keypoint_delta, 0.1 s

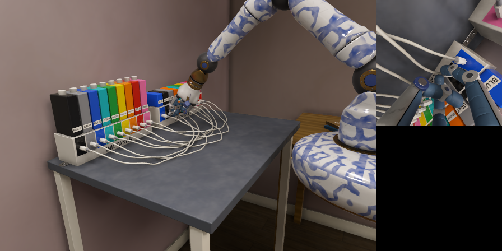R -57 299 1069, -48 82 32, -68 -57 45, 18, tips 0 28 102, 10 6 146, -10 6 147. Base. Camera 352, -1 31 95, 100 4 0

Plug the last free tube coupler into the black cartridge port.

R500500500489491507511509493t500500501i490495496m509495496 B500500500
